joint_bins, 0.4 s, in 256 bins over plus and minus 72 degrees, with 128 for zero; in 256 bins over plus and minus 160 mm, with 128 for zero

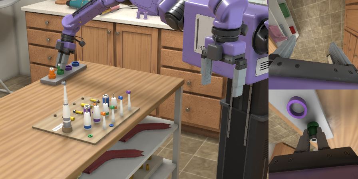R joints 147 70 -37 54 21 -59 -70, 344 -772 59, 37 6 -93, -15 99 0, 23. L joints 165 -3 -17 98 31 -82 5, 479 339 334, 0 0 -100, 0 100 0, 94. Torso joints 786. Base. Camera 1300 1020 742, -57 -73 -37, -79 62 0

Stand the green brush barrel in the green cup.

130 127 126 130 128 129 127 98 128 128 128 128 128 128 128 255 128 128 128 128
